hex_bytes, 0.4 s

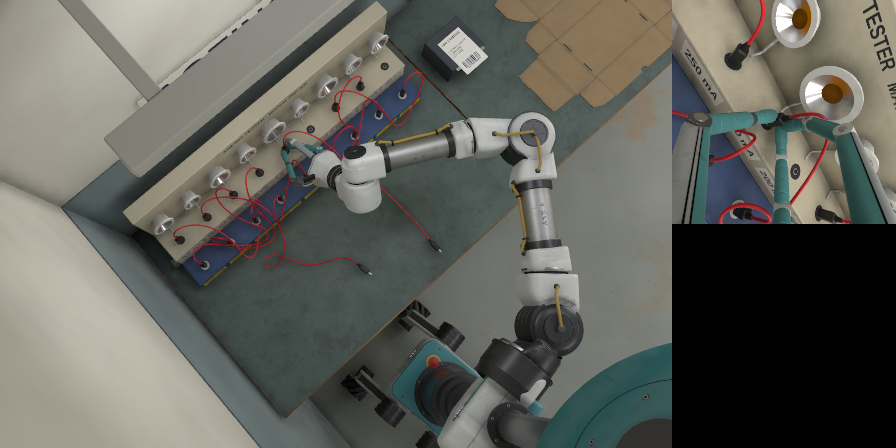R -129 1396 450, -62 58 53, 36 -39 85, 8, tips 0 -15 196, -5 4 197, -9 1 200. Base. Camera 1525, 0 98 18, 100 0 0

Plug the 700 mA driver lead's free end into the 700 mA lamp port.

7BA7D383F8007F47F88DB800800800800800800800800800800800800
